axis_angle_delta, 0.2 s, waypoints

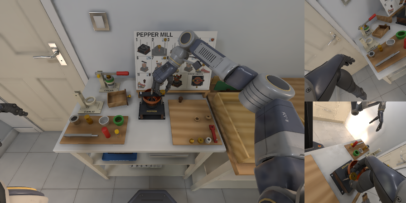R 549 -45 154, 0 -1 -100, -41 91 -1, 21, tips 15 26 124, 23 62 125, 6 61 126, -10 40 66, -21 39 60. L 328 480 197, 0 0 -100, -100 0 0, 96, tips 15 12 123, 21 -106 124, 4 -106 125, -13 -107 122, -28 -104 102. Base. Head 0 49. Camera 112 2 579, 66 0 -75, 0 -100 0

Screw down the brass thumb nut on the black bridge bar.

right position: 0.0 -0.1 0.0; rotation: 0.00 -0.02 -1.00 22.5; gripper: 0.3; thumb: 0.2 1.7 -0.4; index: -0.1 -1.0 -0.3; middle: 0.0 -0.7 -0.4; ring: 0.0 0.0 -0.3; little: 0.0 0.0 -0.3
left position: 0.0 0.0 0.0; rotation: 0.83 -0.56 -0.03 0.1
base: 0.0 0.1 0.0
head: 0.2 0.0
